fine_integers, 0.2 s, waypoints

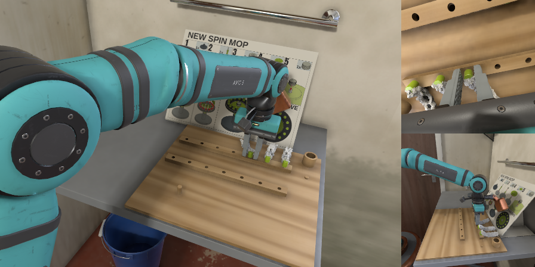R 745 -280 38, 0 0 -100, 7 100 0, 20. Camera 53 -305 545, 80 20 -56, 28 -96 7
74504,-28038,3768,-1080,-31366,-54,2040

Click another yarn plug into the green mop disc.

74533,-28042,3734,-1079,-31361,-62,40
